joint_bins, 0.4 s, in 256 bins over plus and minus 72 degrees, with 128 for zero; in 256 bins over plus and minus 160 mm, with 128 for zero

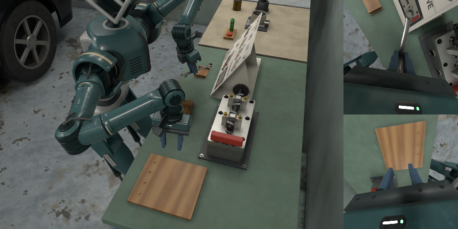R joints 97 75 -76 110 -81 109 120, 384 -373 1054, 0 0 -100, -99 -10 0, 40. L joints 130 28 -112 134 -76 80 -31, 317 125 1008, 21 22 -95, 79 -62 3, 13. Torso joints 368. Base. Camera 616 -1061 1823, -24 71 -66, 95 32 0

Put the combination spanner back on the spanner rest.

128 128 128 128 128 128 128 93 131 168 107 137 115 139 133 0 128 128 128 128
